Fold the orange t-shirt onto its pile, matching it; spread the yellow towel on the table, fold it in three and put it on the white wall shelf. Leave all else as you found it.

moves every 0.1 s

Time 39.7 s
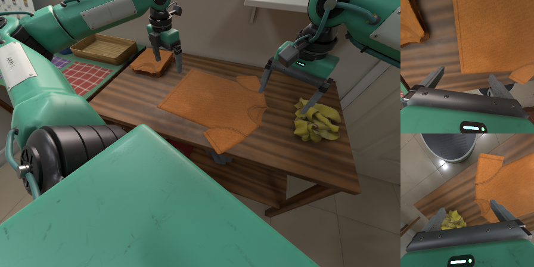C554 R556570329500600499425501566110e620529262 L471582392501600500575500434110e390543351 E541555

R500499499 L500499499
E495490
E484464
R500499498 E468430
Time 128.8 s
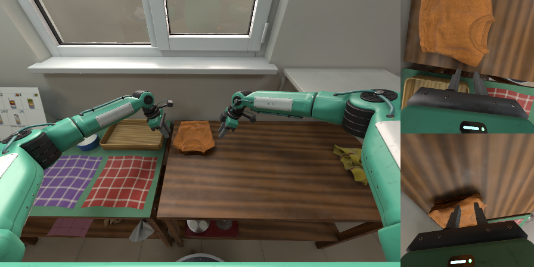C545 R527639388464593501496499400033e606555323 L459639391536593499499500400033e387579316 E500545

R503523498500500513500 L498523500500499487500
R501522498501500512500 L500521499500500488500
R499520498501500510500 L502520498500500490500
R499518499500500509500 L502518499501500491500
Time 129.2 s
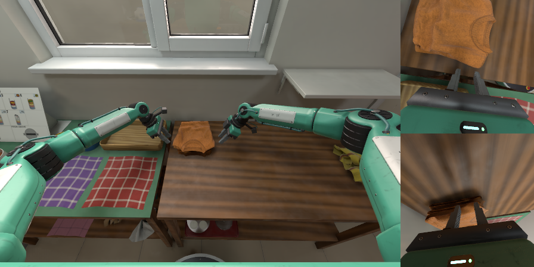C545 R527649388450586501496499400033e610566319 L459648391551586499499500400033e385588312 E500545

R498517499500500509500 L502517499501500491500
R497514498500500509500 L502513499500500491500
R497509499500500508500 L503508499500500492500
R497504499500500505500 L503503499500500495500
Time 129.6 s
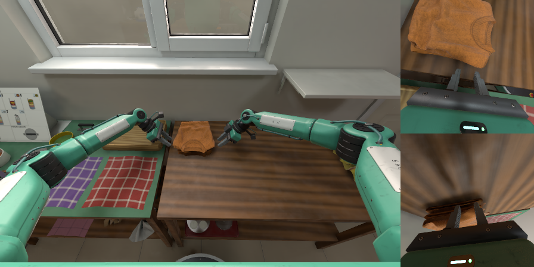C545 R526654387440580501496498400033e611575317 L460654391561579499499500400033e386594309 E500545

R496500499 L505501498
R493498499 L507499499
R491499499 L509499499
R489499499 L511499499
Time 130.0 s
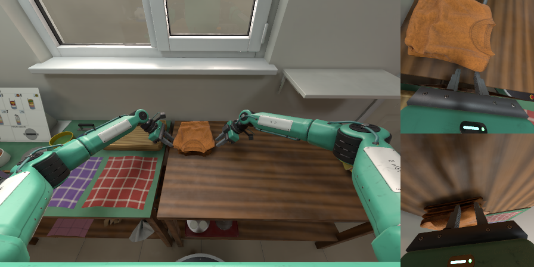C545 R523654388439579501496498400033e610576318 L463654391561579499498500400033e387595310 E500545

R487499499 L513498499
R486499499 L515498499e509499507
R486499499501500500497 L515498499e509498507
R486499499 L515499499500500500497
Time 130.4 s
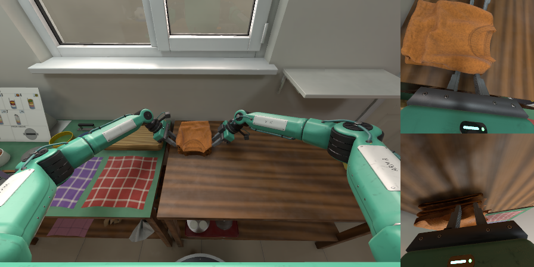C545 R517654388439579501496499400030e607576319 L469653391561579499499500400033e390595312 E500545

R486498499 L514499498500500500496
R488499499 L512499498500500500509
R490499499 L511499499
R491500499500500501500 L510500499
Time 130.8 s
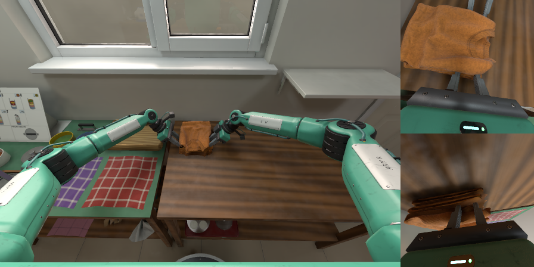C545 R513654388439579501496499400030e604576321 L474653391561579499499500400032e392595313 E500545

R495500499500500501503 L506501499
R498499499 L503501498
hold
R500498499500500500497 L501500498
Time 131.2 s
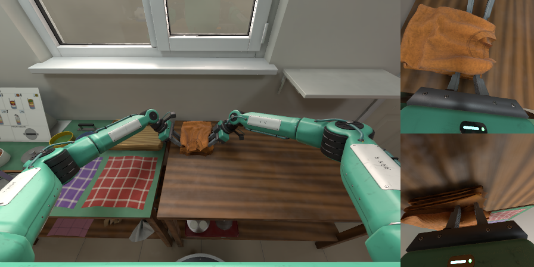C545 R512654388439579501497499400033e603577321 L475653391561579499499500400032e393595313 E500545

hold
hold
hold
hold
R502499499 L499500499
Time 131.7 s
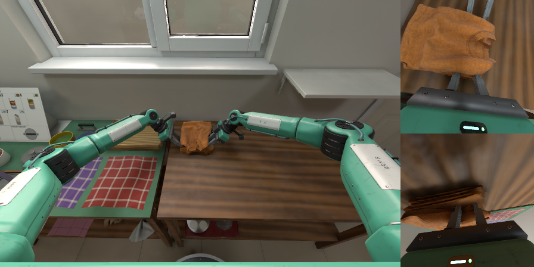C545 R512654388439579501497499400030e603577321 L475653391561579499499500400032e393595313 E500545

R504499499500500500503 L498500499
R506499499 L495500499
R508499499 L492500499
R510499499500501500497 L490498499
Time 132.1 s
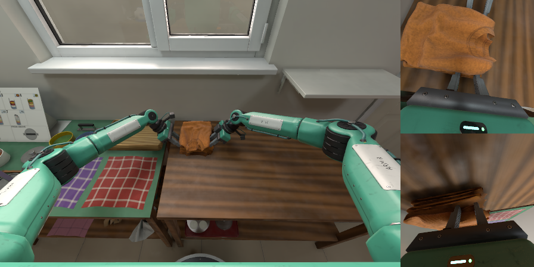C545 R513654388439579501497499400033e604577320 L473654391561579499498500400032e392595313 E500545

R511498498 L490497499
R512498498500500500500 L490497499
R513498499 L489498499
R513498499 L489498500
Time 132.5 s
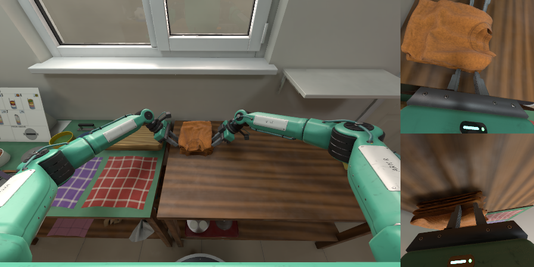C545 R519654388439579501496498400030e608576319 L469653391561579499499500400032e390595311 E500545

R511498499 L489498499
R510498499 L491498499
R509497499500500499503 L493497499
R508493499500500497500 L494493499500500503500
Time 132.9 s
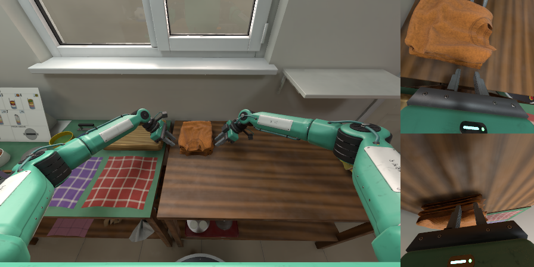C545 R523653388439579501496498400030e610576318 L465653391561579499499500400032e388595310 E500545

R507487499500500494500 L493487499501500506500
R507480499500500492500 L493480499501500508500e497482507
R507475499500500492500 L493475499500500508500e497478508
R507473499500500492500 L494472500500500508500
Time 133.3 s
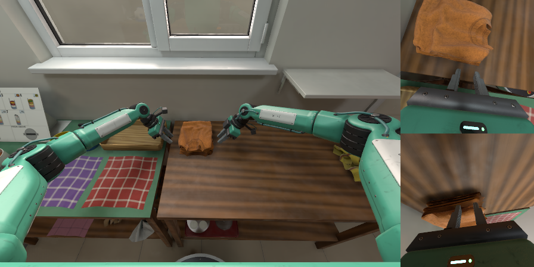C545 R526646387447585501496499400033e611568319 L462646391553585499499500400032e386588312 E500545

R507473499500500492500 L495474499500500508500
R505478499500500492500 L496478499500500508500
R503485499500500493500 L496485499500500508500
R501492499 L498492499
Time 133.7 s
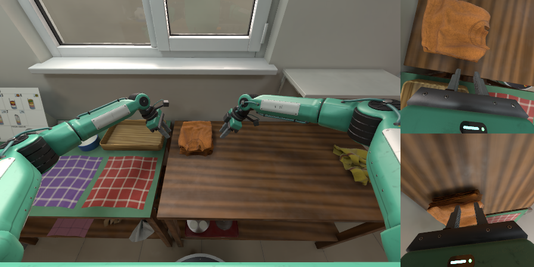C545 R528638388456590501496499400033e611558320 L460637391545589500499500400032e385581314 E500545

R501496499500500498500
L500499499
hold
R499499499500500500504 L501499499500500500505
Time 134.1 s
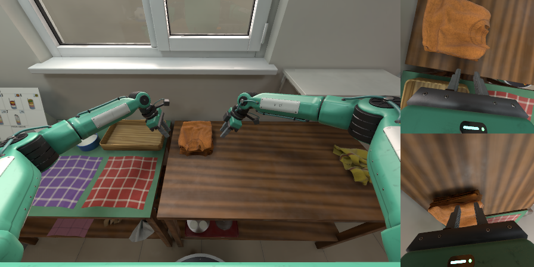C545 R529637387458591501496499400033e611557320 L460636391542591500499500400032e385581314 E500545

R496499500500500498500 L505500499500500502500
R492500502500500496505 L509500501500500504504
R485501504500500496500 L516500502500500505500
R481502505500500495504 L522500503500500505505
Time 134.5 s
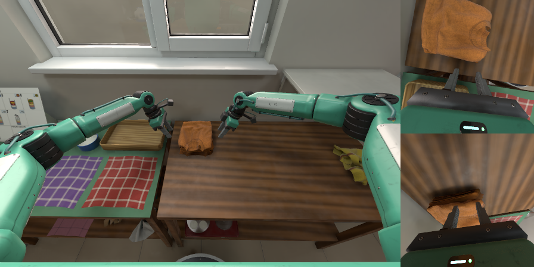C545 R525637389462593501496499400042e606556323 L463637391538592500499500400041e388580317 E500545

R476502506500500495500 L527501504500500505500
R474501506501500495505 L529502505500500505504
R474502506501500495500 L528502504500500505500e530497515
R477502506500500495504 L526501503501500505505e528495514
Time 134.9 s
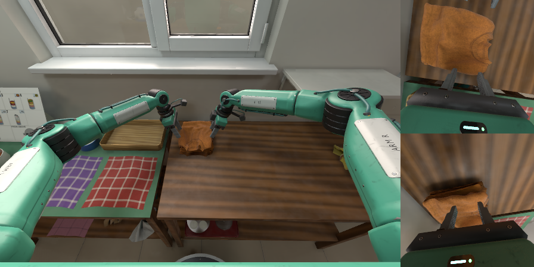C545 R515639392469595501496500400051e594556327 L475638394531595499499499400050e399579322 E500545

R482503504500500496500 L519502502501500505500
R488504502501500496500 L514503501500500504500
R494505500501500497500 L508504500500500503500
R497506499500500498500 L503506499
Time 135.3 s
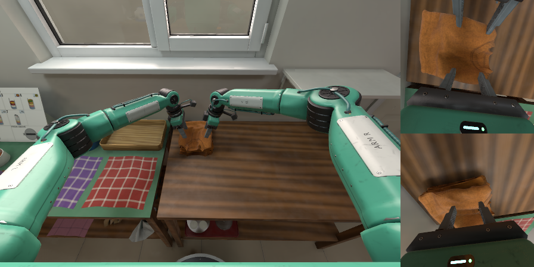C545 R509641393474597501496500400055e585556330 L481640395526597499499500400055e406578325 E500545

R499509499 L501509499500500501500
R499511499500500499500 L501511499
R500511499 L501511499501500501500
R500510499 L500510499
